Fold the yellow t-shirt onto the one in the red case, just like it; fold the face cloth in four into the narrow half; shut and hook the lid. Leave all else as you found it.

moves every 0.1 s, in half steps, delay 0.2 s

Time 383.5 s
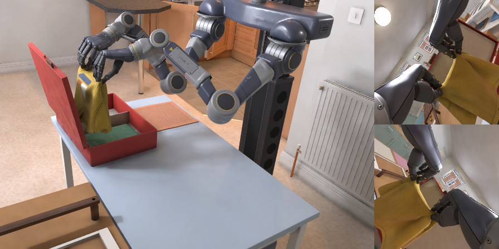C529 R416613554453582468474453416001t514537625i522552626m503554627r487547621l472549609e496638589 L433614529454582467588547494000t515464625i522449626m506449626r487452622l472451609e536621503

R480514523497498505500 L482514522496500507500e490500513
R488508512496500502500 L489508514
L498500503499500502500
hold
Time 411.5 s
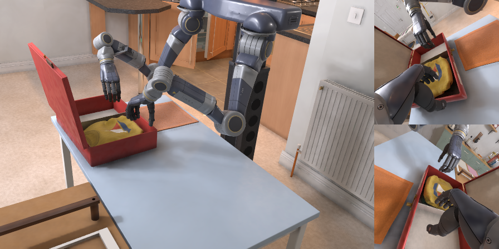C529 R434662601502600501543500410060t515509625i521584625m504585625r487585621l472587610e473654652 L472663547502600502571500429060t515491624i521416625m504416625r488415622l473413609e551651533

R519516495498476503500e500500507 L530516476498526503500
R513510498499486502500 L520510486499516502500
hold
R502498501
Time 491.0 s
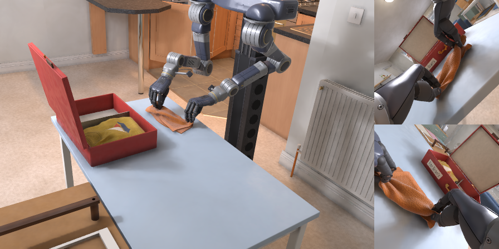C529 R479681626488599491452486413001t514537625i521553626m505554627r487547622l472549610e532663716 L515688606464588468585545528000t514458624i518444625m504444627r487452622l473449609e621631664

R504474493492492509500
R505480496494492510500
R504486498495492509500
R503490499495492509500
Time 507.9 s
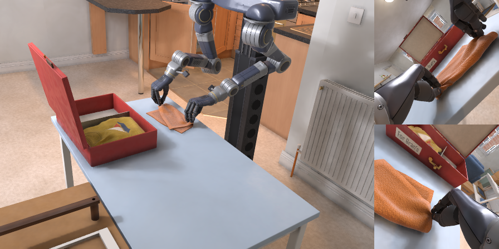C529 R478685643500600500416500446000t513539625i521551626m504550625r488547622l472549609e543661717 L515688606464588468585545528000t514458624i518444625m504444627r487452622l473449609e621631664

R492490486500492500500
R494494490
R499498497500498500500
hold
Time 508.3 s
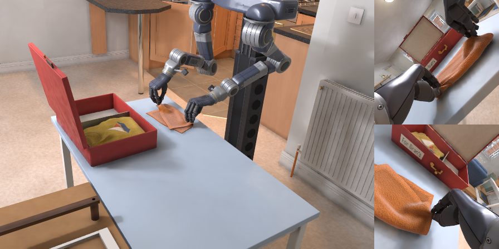C529 R477684640500600500418500442000t513539625i521551626m504550625r488547622l472549609e538662716 L515688606464588468585545528000t514458624i518444625m504444627r487452622l473449609e621631664

R502500501
hold
R496504502
R495508504 L503500499
R493510503498498499500
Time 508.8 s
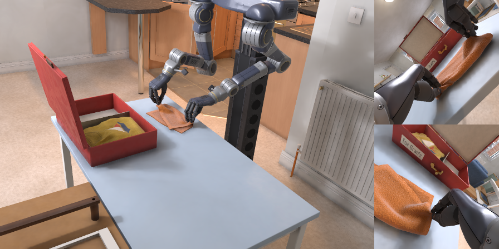C529 R477684640500600500419500442000t513539625i521551626m504550625r488547622l472549609e538662716 L515688606464588468585545528000t514458624i518444625m504444627r487452622l473449609e621631664

R493508500
R494506499499498502500
R494506499 L503500499
R495504497500496500500
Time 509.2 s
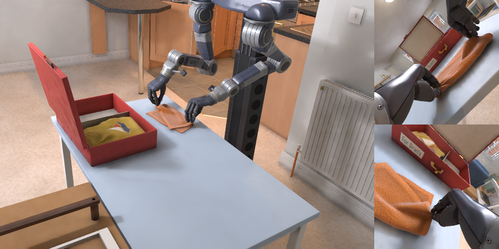C529 R475686641500600500419500441000t513539625i521551626m504550625r488547622l472549609e539662716 L516688606464588468585545528000t514458624i518444625m504444627r487452622l473449609e621631664

R495502492500492500500 L503498499
R493502489500492500500
R492502486500492500500 L503500499
R493502484500492500500
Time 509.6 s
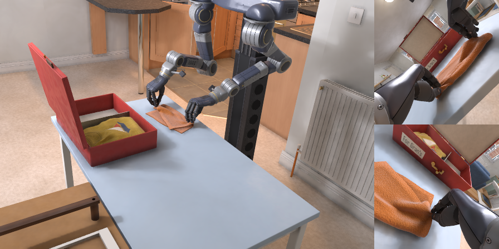C529 R474687639500600500422500437000t513539625i521551626m504550625r488547622l472549609e537662715 L516688606464588468585545528000t514458624i518444625m504444627r487452622l473449609e622631663

R495502485500492500500
R495502485500492500500
R493500484500492500500 L503500499
R495500485500492500500
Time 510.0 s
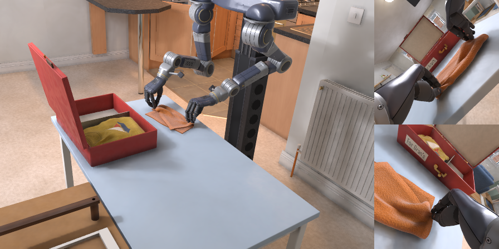C529 R472688636500600500426500433000t513539625i521551626m504550625r488547622l472549609e533663713 L516688606464588468585545528000t514458624i518444625m504444627r487452622l473449609e622631663

R495500488500492500500
R494500487499494502500
R494500487497494501500 L503498499
R495500488500492500500
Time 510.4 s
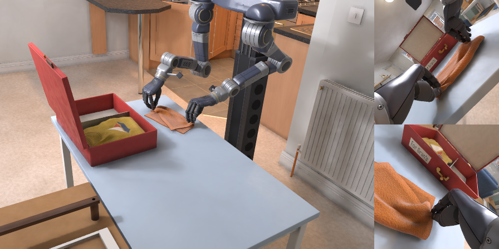C529 R471688633500600500430500429000t513539625i521551626m504550625r488547622l472549609e529664712 L516688606464588468585545528000t514458624i518444625m504444627r487452622l473449609e622631663

R495498488500492500500 L503500499
R495500488500494500500
R495500488500494500500 L503500499
hold
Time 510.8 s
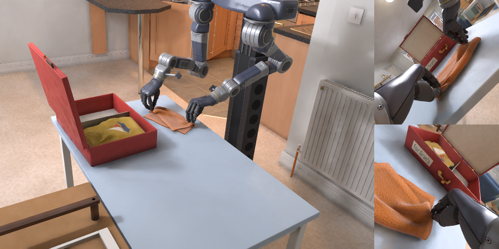C529 R469688630500600500434500425000t513539625i521551626m504550625r488547622l472549609e525664711 L517688606464588468585545528000t514458624i518444625m504444627r487452622l473449609e623631663

hold
hold
hold
R501488505
R504478509
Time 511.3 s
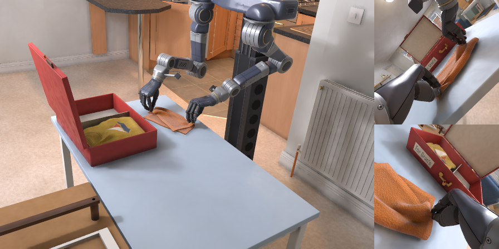C529 R469688629500600500435500424000t513539625i521551626m504550625r488547622l472549609e524664710 L517688606464588468585545528000t514458624i518444625m504444627r487452622l473449609e623631663

R506478513
R509482517
R509488520
R510494522
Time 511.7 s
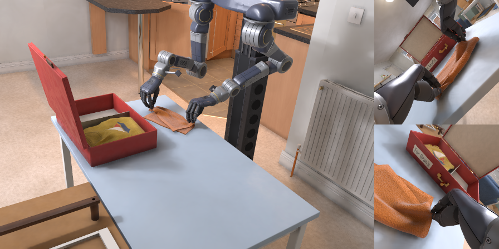C529 R470684631500600500435500424000t513539625i521551626m504550625r488547622l472549609e525664711 L517688605464588468585545528000t514458624i518444625m504444627r487452622l473449609e623631663

R511498525
R512498523
R510498515
R503500507
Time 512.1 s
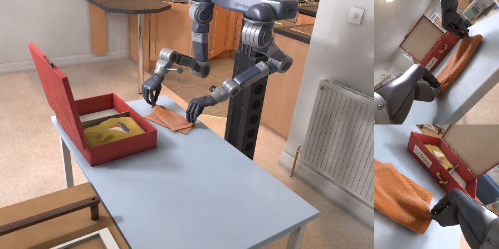C529 R472683636500600500435500424000t513539625i521551626m504550625r488547622l472549609e532663713 L517688606464588468585545528000t514458624i518444625m504444627r487452622l473449609e623631663

hold
hold
hold
hold
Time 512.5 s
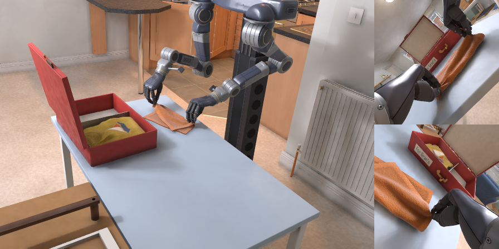C529 R472683637500600500435500424000t513539625i521551626m504550625r488547622l472549609e533663713 L517688605464588468585545528000t514458624i518444625m504444627r487452622l473449609e623631663

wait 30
Le508502491
hold
R502498501500498500500t506535483i498480491m501491495r500501500l500501500 L502498501t506469484i502518493m501513493r500499500
R502496501t504521491i499494497m501499497r499507500l498506501 L503494502503500499500t504483492i502509496m500505496r500493501l499494501
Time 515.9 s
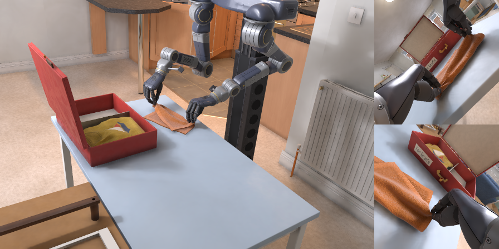C529 R472683637500600500435500424000t513539625i521551626m504550625r488547622l472549609e532663713 L517688606464588468585545528000t514458624i518444625m504444627r487452622l473449609e624631661

R500494500500498500500t503499498i500507500m500510500r500513501l499514501 L503492502504498498500t501503499i501497499m500495498r500486501l499487501
R501494498500496500500t502488500i500513500m500514500r500514500l500516501 L503490502t499514500i499490500m499489499r500483501l499484500
R500492500t502485501i500514500m500513500l501511500 L502488501503498499500t499516501i500490500m500489499r500489500l501491499
R500492500500498500500t501487501i500510499r500508499l501507499 L500488500503498499500r500494499l501494499
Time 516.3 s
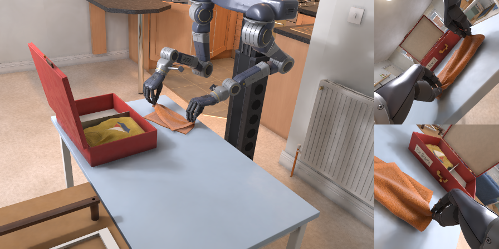C529 R472682637500600500437500422005t514538623i521558626m504559625r487558622l471561610e532663713 L518686606465589469585543529006t515461623i521441625m504440625r487439622l472438610e624630662

R501492498500496500500t500496500i500503499m500503500 L501488498507496497500t500505501i500498501m500498500e497502501
R500490496500492500500 L500484496511492493500e490504506
R499488490500488500500i500499500m500499500 L499480490514488492500t500499500i500501500l500499500e480510509
R495490485500488500500 L499480483515486490500m500501500e477520503
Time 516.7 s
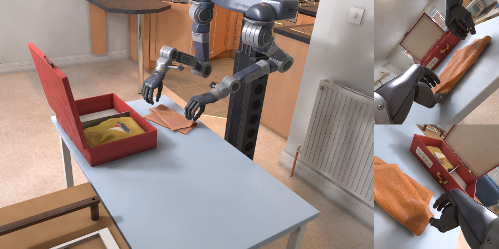C529 R472680637500600500439500421025t515527624i521567625m504567625r487566621l472568609e530663712 L518684606468591472585540533025t515473624i521433626m504433625r487434622l473432609e623630663

R495490481500488500500 L498482480516486489500e478532489
R495492476500488500500 L497484477515486490500e477538480
R495494476500488500500 L497490477515486490500e472542476
R495498476500490500500 L495496476513488489500
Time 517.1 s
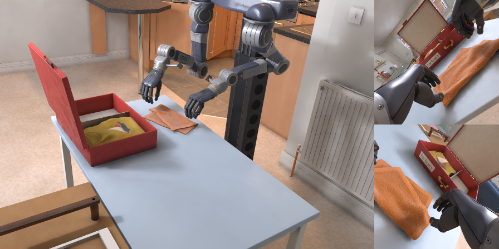C529 R471678633500600500447500415023t515527624i521566625m504566625r487566621l472568609e523664710 L517680602478596480584529547023t515472624i521434625m504434625r487433622l473432609e618637661

R496502475500492500500 L493498477512488488500
R495504474500492500500 L491500476512488488500
R493506473499492502500 L489502472512490488500
R494510471499492502500 L487506471512490488500
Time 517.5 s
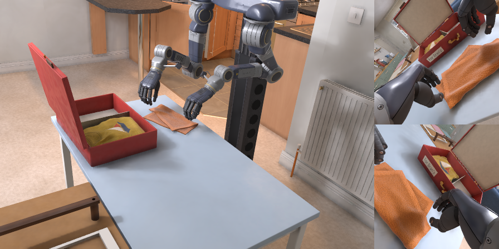C529 R470678627500600500453501412023t515527624i521566625m504566625r487566621l472568609e516663707 L516679597487599488580517557023t515472624i521434625m504434625r487433622l473432609e608646657

R495512469500492500500 L487508471511488490500
R494514466500490500500 L485510470511488490500
R495514474 L488510474511490490500
R498506487498496499500 L495506485
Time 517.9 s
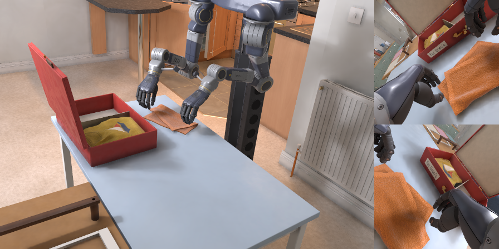C529 R468681619500600501460501408023t515527624i521566625m504566625r487566621l472568609e510663705 L513682590498600498575503566023t515472624i521434625m504434625r487433622l473432609e597656647

R502500497
hold
L502498501
hold
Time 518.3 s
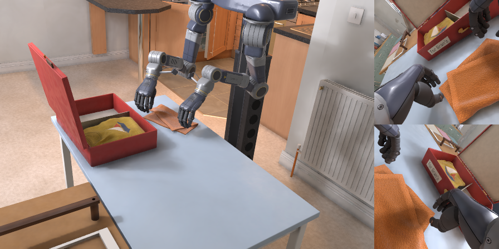C529 R467682617500600500462500408023t515527624i521566625m504566625r487566621l472568609e509662704 L512682588500600500574500567023t515472624i521434625m504434625r487433622l473432609e594658643

hold
L500500500
hold
hold
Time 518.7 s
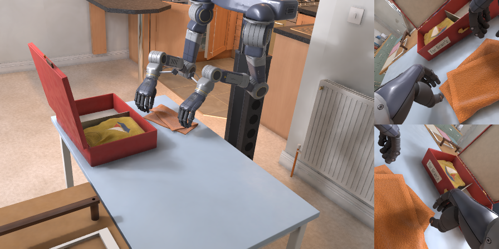C529 R467682617500600500462500408023t515527624i521566625m504566625r487566621l472568609e509662704 L512682588500600500574500567023t515472624i521434625m504434625r487433622l473432609e594658643

R501508503 L503508499
R501516503501502503500 L501516498
R501520503 L501520498
R502520501 L502518497
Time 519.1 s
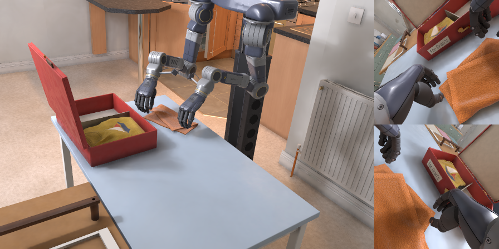C529 R467685618499600500461500408023t515527624i521566625m504566625r487566621l472568609e510663705 L512685588500600500574500567023t515472624i521434625m504434625r487433622l473432609e594658644

R499520502 L502518497
R499518502 L501518498
hold
R502502501 L502502501
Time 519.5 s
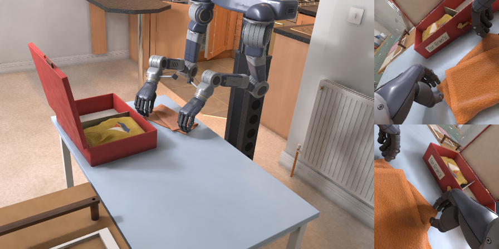C529 R467689618499600500461500408023t515527624i521566625m504566625r487566621l472568609e512663705 L512689587500600500574500567023t515472624i521434625m504434625r487433622l473432609e595657645

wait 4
R502498501
L501498503
hold
R502498501
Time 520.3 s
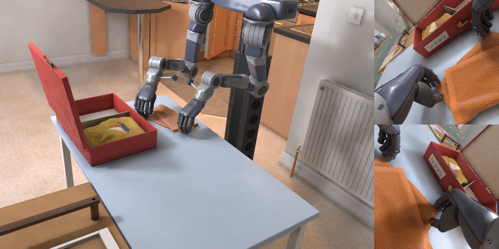C529 R467689618499600500461500408023t515527624i521566625m504566625r487566621l472568609e512663706 L512689587500600500574500567023t515472624i521434625m504434625r487433622l473432609e595657645

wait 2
R502500501 L502502501
R502502501 L502504501
R502506501 L502506501
R502506501 L502506501
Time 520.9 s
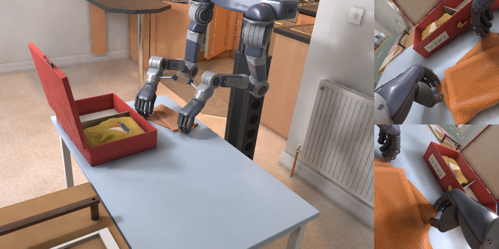C529 R467689618499600500461500408023t515527624i521566625m504566625r487566621l472568609e513663706 L512689587500600500574500567023t515472624i521434625m504434625r487433622l473432609e595657645

R502506501 L502506501
R502506501 L502508501
R501506503 L502508501
R501508503 L502508501
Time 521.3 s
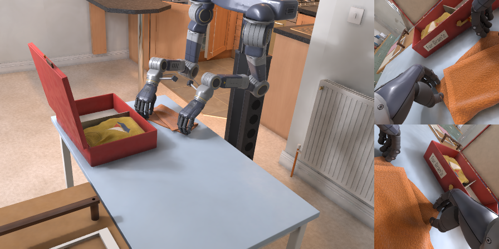C529 R467690618499600500461500408023t515527624i521566625m504566625r487566621l472568609e513663706 L512690587500600500574500567023t515472624i521434625m504434625r487433622l473432609e595657646

hold
hold
Lm500499500
hold
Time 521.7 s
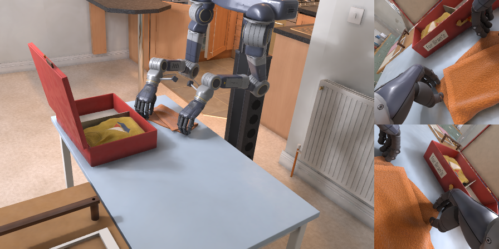C529 R467690618499600500461499408023t515528624i521566625m504566625r487566621l472568609e513663706 L512691587500600500574500567023t515472624i521434625m504434625r487433622l473432609e595657646

Rt499500501
Rm500500501 Li499499501m500499501
hold
Rt500506500i500496500m500495500r500495500l500495500 Lt500496500i500505500m500504500r500505500l500505500
Rm500494500 L503506499i500506500m500505500
Rt500507499i500495500r500495500l500495500 Lt500495500i500507500m500505500r500505500l500505500
R500508500t500507499i500495500m500495500r500495500l500495500 Lt500496500i500506500m500505500r500505500l500505500
Ri500495500m500494500r500495500l500495500 Lt500496500i500507499m500505500r500505500l500505500
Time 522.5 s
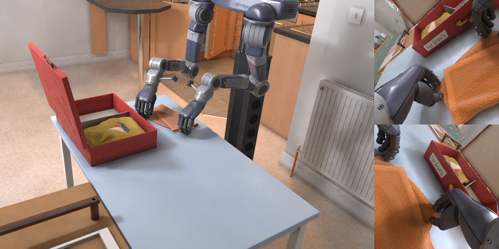C529 R467690618499600500461500408013t515532625i521561625m504560626r487561622l472563609e513663706 L512690587500600500574501567014t515469624i521440626m504439625r487439622l473437609e595657646

R502506501t500505500i500495500r500495500l500495500 Lt500495500i500507499m500505500r500505500l500505500
R502506501t500504500i500495500m500495500r500495500l500495500 Lt500495500i500506500m500505500r500505500l500505500
Rt500505500i500495500m500495500r500495500l500495500 Lt500494500i500505500m500505500r500505500l500505500
R502508501t500506500i500495500m500494500r500495500l500495500 Lt500494500i500506499m500505500r500505500l500505500
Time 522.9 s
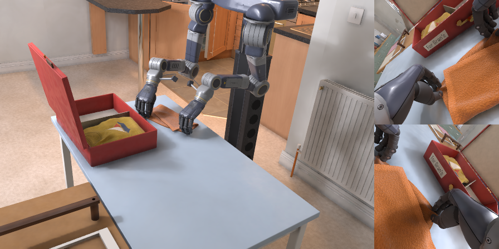C529 R467690618499600500461500408004t515536625i521556625m504555626r487556622l472557609e513663706 L512690587500600500574500567006t515466625i521446626m504444625r487444622l473443609e595657646

Rt500506500i500494500m500494500r500495500l500495500 L500506500t500496499i500507498m500506499r500505500l500505500
Rt500502499i500493499m500494499r500495500l500495500 Lt500498499m500506499r500506500l500505500
Rt500506499i500495499m500497499r500496500 Li500504499m500506500
R502508501t501520493i499490496m501494496 L502506501t501482495i499508497m501502499
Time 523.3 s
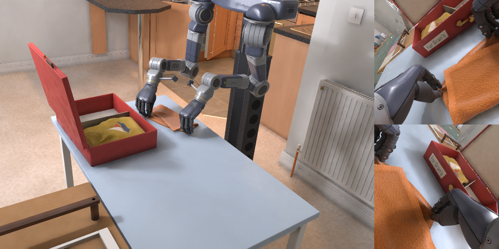C529 R467690618499600500461499408000t515537626i521553626m504551627r487549622l472551609e513663706 L512690587500600500574500567001t515466625i521449626m504450625r487451622l473449609e595657645

Rt503533486i498485493m501491495 Lt503469488i498514494m501504497
Rt505541479i497479490m501488493 Lt505459480i497520490m501507494
hold
R502506501i498479490 L500506500500498500500
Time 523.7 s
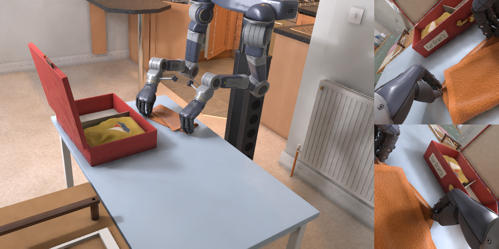C529 R467690618499600500461500408000t515539625i521552626m504550626r487547622l472549609e513663706 L512690587500600500574500567000t515463625i521448626m504450625r487453622l473451609e595657646

hold
hold
L502506501
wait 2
L502508501
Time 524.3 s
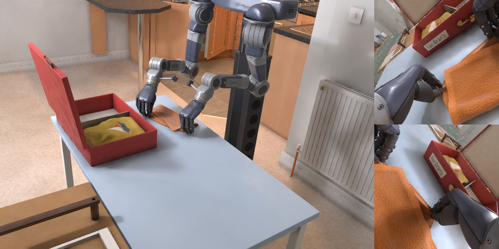C529 R467690618499600500461500408000t516539625i522552626m505551626r487547622l472549609e513663706 L512690587500600500573501568000t516463625i522448626m504451624r487453622l473451609e595657646

hold
hold
L502506501
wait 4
R502504501501498498500 L500504500
R502502501499496497500 L500500500
R502496501498498499500 L501494503
R502488501 L501488503
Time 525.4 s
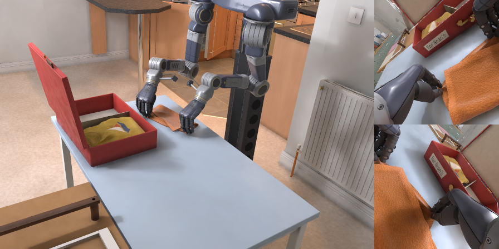C529 R467690618500600500462500407000t516539625i522552626m505551626r487547622l472549609e513663706 L512690587500600500573500568000t516463625i522448626m504451624r487453622l473451609e595657645

R503480499496500502500 L502480501496500502500
R503474502 L502472501
R502468504496500502500 L501470503496502502500
R501464503496502502500 L497466501496502502500
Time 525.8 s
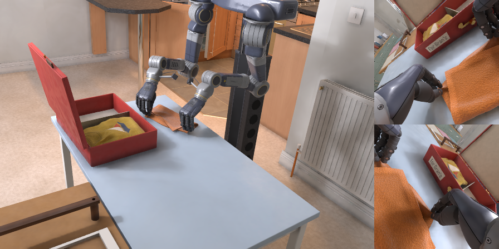C529 R468686618499600498463497407000t516539625i522552626m505551626r487547622l472549609e513663706 L512685587499600498573502568000t516463625i522448626m504451624r487453622l473451609e595657645

R498464503496504502500 L495464501496502502500
R499462506495506504500 L491462499495504504500
R497458510495506504500 L488458500495508504500
R496456511495508504500 L487456499495510504500
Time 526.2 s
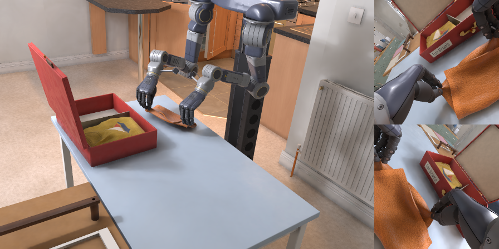C529 R467678618496600495460494409000t516539625i522552626m505551626r487547622l472549609e512663705 L510678587496600495575506566000t516462625i522448626m504451624r487453622l473451609e595658642

R495454513495510504500 L482454499495510504500
R495452513495510504500 L479454499495510504500
R494452515495512504500 L478452498494512506500m501508496
R494452515494514506500 L478450498494514506500t504463481
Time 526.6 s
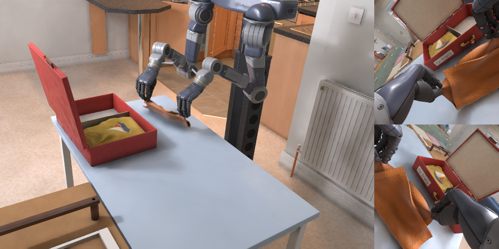C529 R465668621493599491454489412000t516539625i522552626m505551626r487547622l472549609e511663705 L506668587493599492579511560000t516462625i522448626m504451624r487453622l473451609e591661633

R493450516494514506500 L476450497495514504500
R493450516495514504500 L473452498495514504500
R491452515495514504500 L472452497496514507500i496524489
R491452515494514506500 L473452498496514507500
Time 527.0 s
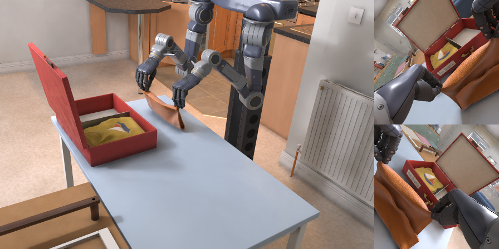C529 R463657624488599488445484418000t516539625i522552626m505551626r487547622l472549609e509662704 L500657586488599488585516551000t514456623i523446627m505453624r487453622l473451609e584664618

R493454516496514507500 L473452498497514505500
R494456518497514505500 L472454500497516505500
R494456515497514505500 L473458498496514507500m500507496
R495460513497514505500 L475460499497514505500e468482444
